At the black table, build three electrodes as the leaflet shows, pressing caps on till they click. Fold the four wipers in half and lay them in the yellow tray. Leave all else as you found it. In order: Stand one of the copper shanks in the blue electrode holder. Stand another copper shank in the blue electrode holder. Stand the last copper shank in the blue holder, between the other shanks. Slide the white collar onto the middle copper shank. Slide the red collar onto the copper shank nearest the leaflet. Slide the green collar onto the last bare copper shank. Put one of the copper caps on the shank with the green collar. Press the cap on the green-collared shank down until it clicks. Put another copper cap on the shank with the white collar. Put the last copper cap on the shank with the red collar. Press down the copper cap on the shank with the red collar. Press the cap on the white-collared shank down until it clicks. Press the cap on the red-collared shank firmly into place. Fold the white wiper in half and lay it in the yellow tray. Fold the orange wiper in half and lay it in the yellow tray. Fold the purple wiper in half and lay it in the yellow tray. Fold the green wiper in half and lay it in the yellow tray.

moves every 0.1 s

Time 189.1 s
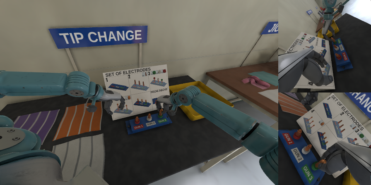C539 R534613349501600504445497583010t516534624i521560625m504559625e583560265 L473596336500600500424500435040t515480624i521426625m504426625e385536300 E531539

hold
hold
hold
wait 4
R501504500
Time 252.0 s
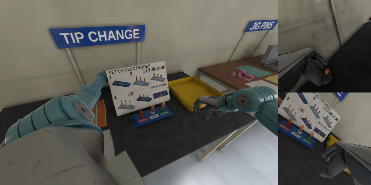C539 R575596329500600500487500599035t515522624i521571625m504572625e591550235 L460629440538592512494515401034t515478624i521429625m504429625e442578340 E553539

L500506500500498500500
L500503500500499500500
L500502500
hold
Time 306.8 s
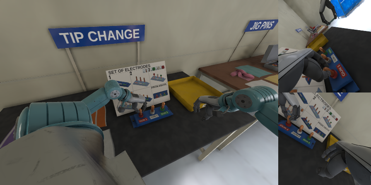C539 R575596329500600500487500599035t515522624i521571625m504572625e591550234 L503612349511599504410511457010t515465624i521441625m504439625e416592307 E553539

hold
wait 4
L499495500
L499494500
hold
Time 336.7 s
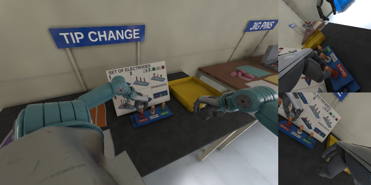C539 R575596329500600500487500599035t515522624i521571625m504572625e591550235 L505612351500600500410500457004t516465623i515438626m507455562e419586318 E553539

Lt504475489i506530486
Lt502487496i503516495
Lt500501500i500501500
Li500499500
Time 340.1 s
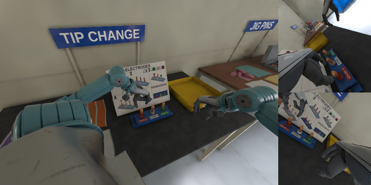C539 R575596329500600500487500599035t515522624i521571625m504572625e591550235 L505601351500600500410500457032t515485625i516419626m506457581e420581324 E553539

Lt500526499i505477500m498462547
Lt500524497i505479497m498441538
Lm500455520
Lm500473502
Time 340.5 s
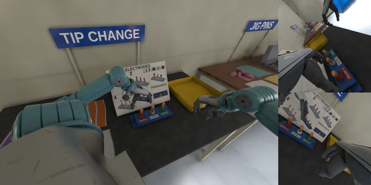C539 R575596329500600500487500599035t515522624i521571625m504572625e591550235 L505601351500600500410500457096t515511623i521396624m504403626e420581324 E553539

Lm500488500
Lt500501500i500499500m500492499
hold
hold
Lm500499500
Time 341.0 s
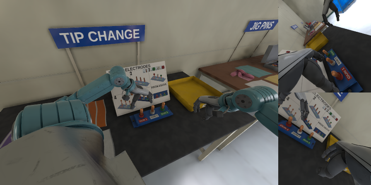C539 R575596329500600500487500599035t515522624i521571625m504572625e591550235 L505601351500600500410500457096t515512623i521394624m504394625e420581324 E553539

R501500497500501500500t500495500i500506500m500506500 L502500498t500489501i500510501m500506500
R502500491500503500500t500491500i500509500m500509500 L506499495t500484501i500515501m500511500
R503499484500505500500t500492500 L511498491t500484501i500515501m500513500
R504498478500507500500 L515497487500501500500t500486500i500513500m500513500
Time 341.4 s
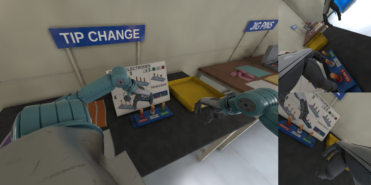C539 R576596327500600500490500599047t515516624i521578625m504578625e595550231 L507600349500600500410500457081t515500624i521406625m504402625e421581325 E553539

R506498472500509500500 L519496484t500493500i500512500m500512500
R507498467500511500500 L523496481500501500500t500494500i500505500m500512500
R508498462500512500500 L526495478500502500500t500495500i500504500m500505500e522494520
R509498458499513501500 L528495475i500502500m500505500e529500519
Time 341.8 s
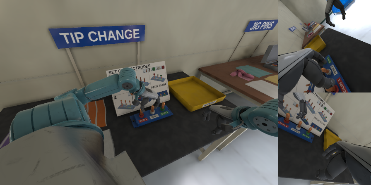C539 R579595312501600501507499600052t515513624i521580625m504581625e603550219 L517599341499600500409500459057t515490624i521417625m504417625e428577333 E553539

R509498456499514501500 L529495474499501499500t500491500i500507500m500501500e536507515
R509498456499514500500 L530495474499502499500t500499500i500501500e542514511
R509498456499514500500 L530495474m500501500
R509498456499515500500e511496466 L530494473500502500500
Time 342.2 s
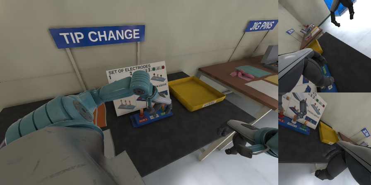C539 R583594293501600501527499596052t515513624i521580625m504581625e610549204 L530597330500600500408500461051t515485624i521421625m504419625e445582339 E553539

R509498456499515501500 L530494473
R509497456499514501500 L530494474500502500500
R508498457499513500500 L529495475e546505498
R508498462499512500500 L526495477500502500500e537496501
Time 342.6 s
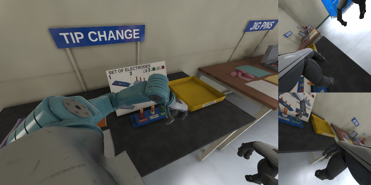C539 R586593277500600501545499590052t515513624i521580625m504581625e613548189 L541594320500600500407500463052t515487624i521420625m504419625e467586339 E553539

R507498468499511500500 L522496481e530493502
R505499474499509500500 L518497485500501499500e523492503
R504499479499507500500 L514498487e518492502
R503499484499505500500 L510498491
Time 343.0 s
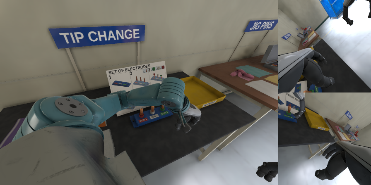C539 R588593264500600500557500582052t515513624i521580625m504581625e613548180 L550593312500600500407500464052t515487624i521420625m504419625e478583340 E553539

R502499490500503500500 L507498494
R501500496
hold
R500501500499500500500
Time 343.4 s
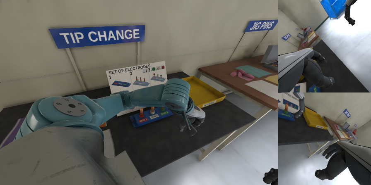C539 R589592260500600501561500580052t515513624i521580625m504581625e613548177 L552592310500600500406500465052t515487624i521420625m504419625e480583339 E553539

hold
R500500500
B500500502
B499500507
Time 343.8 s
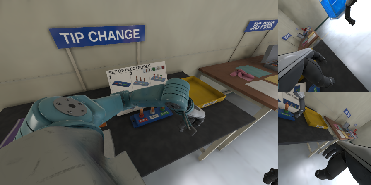C539 R589592260500600500561500580052t515513624i521580625m504581625e613548177 L552592310500600500406500465052t515487624i521420625m504419625e480583339 E553539

B497500514
B496500523
B495500531
B494500538
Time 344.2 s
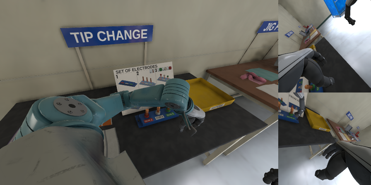C539 R589592260500600500561500580052t515513624i521580625m504581625e613548178 L552592310500600500406500465052t515487624i521420625m504419625e480583339 E553539

B492500545
B491500552
B490500558
B489499563
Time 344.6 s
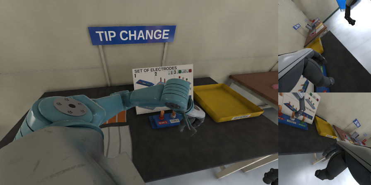C539 R589592260500600500561500580052t515513624i521580625m504581625e613548177 L552592310500600500406500465052t515487624i521420625m504419625e480583339 E553539

B489499568
B488499572
B487500575
B487500578
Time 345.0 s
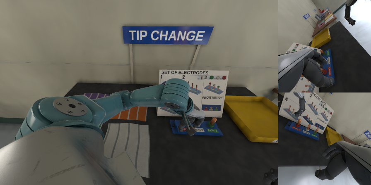C539 R589592260500600500561500580052t515513624i521580625m504581625e613548177 L552592310500600500406500465052t515487624i521420625m504419625e480583339 E553539

B487499580
B487499580
B487499580
B487499579
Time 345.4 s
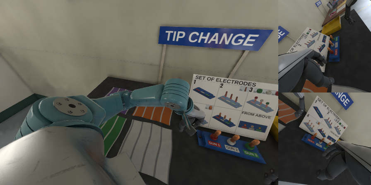C539 R589592260500600500561500580052t515513624i521580625m504581625e613548178 L552592310501600500406500465052t515487624i521420625m504419625e480583339 E553539

B487499578
B487500575
B488500571
B489499567
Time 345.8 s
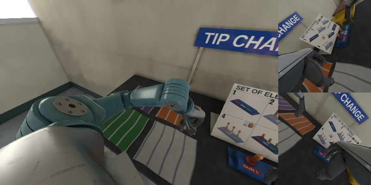C539 R589592260500600500561500580052t515513624i521580625m504581625e613548177 L552592310501600500406501465052t515487624i521420625m504419625e480583339 E553539

B489499563
B490500558
B491500552
B493500545
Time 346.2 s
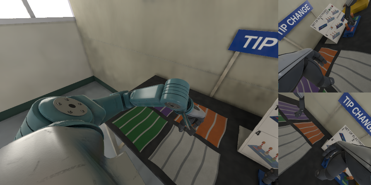C539 R589592260500600500561500580052t515513624i521580625m504581625e613548177 L552592310501600500406501465052t515487624i521420625m504419625e480583339 E553539

B494500537
B495500530
B496500523
B498500515
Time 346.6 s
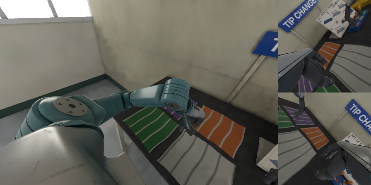C539 R589592260500600500561500580052t515513624i521580625m504581625e613548177 L552592310501600500406500465052t515487624i521420625m504419625e480583339 E553539

hold
hold
hold
hold
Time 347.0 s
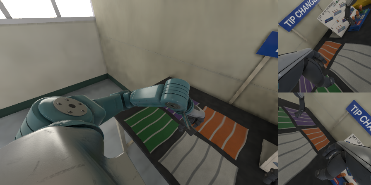C539 R589592260500600500561500580052t515513624i521580625m504581625e613548178 L552592310500600500406500465052t515487624i521420625m504419625e480583339 E553539

E499500
E487501
E461503
E427506
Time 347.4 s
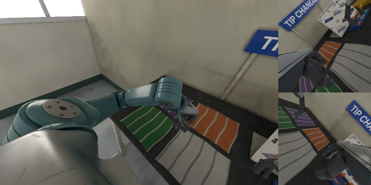C539 R587592265500600500556500583052t515513624i521580625m504581625e616548184 L548592313500600500409500459052t515487624i521420625m504419625e474583338 E549539

E396508
E375509
E369510
E378509
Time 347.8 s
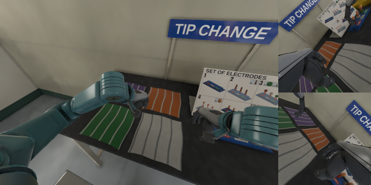C542 R555592306500600500502500600052t515513624i521580625m504581625e623547253 L496591325500600500445500416052t515487624i521420625m504419625e420582306 E517542

E401508
E435505
hold
hold
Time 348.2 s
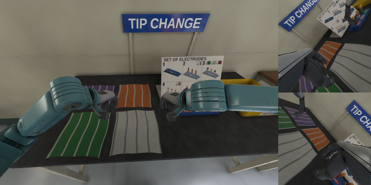C543 R532591318500600500475500597052t515513624i521580625m504581625e612546286 L470591320500600500470500405052t515487624i521420625m504419625e403582281 E501543

hold
hold
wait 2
R498505500 L500505500
R497510500 L501510500
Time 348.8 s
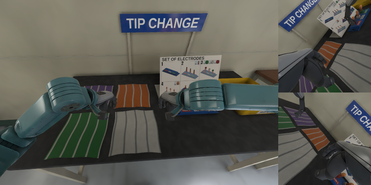C543 R531592319500600500473500596052t515513624i521580625m504581625e611547288 L469592319500600500472500404052t515487624i521420625m504419625e402582279 E500543

R495515501500499500500 L502515499500499500500
R494518501 L502519499
R492523501500499500500 L502523499500499500500
R491527501500498500500 L502526499500499500500
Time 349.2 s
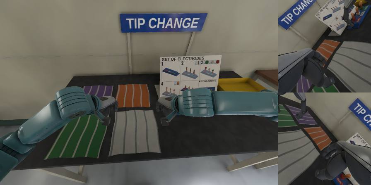C543 R528600319500600500472500596052t515513624i521580625m504581625e609552289 L470600319500600500473500404052t515487624i521420625m504419625e401585275 E500543

R490529502 L503529499500498500500
R490531501500498500500 L504532498
R490532502e491516502 L504533499500499500500
R489532502500498501500e490515502 L503532499500498500500
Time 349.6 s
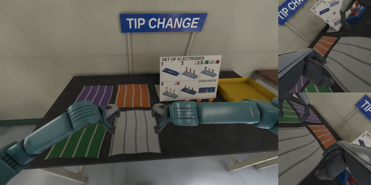C543 R524613320501600500470501595052t515513624i521580625m504581625e605559290 L471613319500600500475500403052t515487624i521420625m504419625e401591270 E500543

R490529501e491515501 L503529499
R492526500 L503525499
R493521501501499500500 L503521499500499500500
R494517501 L502517499
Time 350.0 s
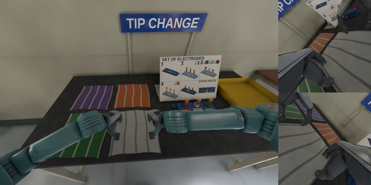C543 R520624320500600500468500595052t515513624i521580625m504581625e601565290 L473624318500600500477500403052t515487624i521420625m504419625e402594265 E500543

R496513501 L501513499
R497509501 L501509499
R498505500500499500500 L501505500
hold
